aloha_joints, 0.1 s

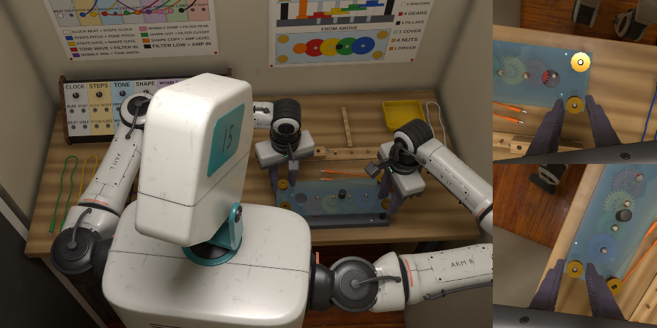R joints 110 78 -108 120 -85 90 107, 367 -358 94, 0 0 -100, 92 40 0, 36. L joints 96 -4 -92 82 96 -88 -69, 396 -100 93, 0 0 -100, -42 91 0, 36. Torso joints 364. Base. Camera -299 -128 1178, 56 10 -82, 13 -99 -3
[1.675, -0.075, -1.613, 1.432, 1.681, -1.535, -1.209, 0.28, 1.924, 1.367, -1.877, 2.098, -1.490, 1.570, 1.876, 0.28, 0.364, 0.000, 0.000, 0.000]

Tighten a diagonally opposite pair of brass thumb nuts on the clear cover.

[1.702, -0.075, -1.581, 1.433, 1.704, -1.567, -1.204, 0.33, 1.949, 1.353, -1.846, 2.081, -1.455, 1.614, 1.868, 0.33, 0.364, 0.000, 0.000, 0.000]
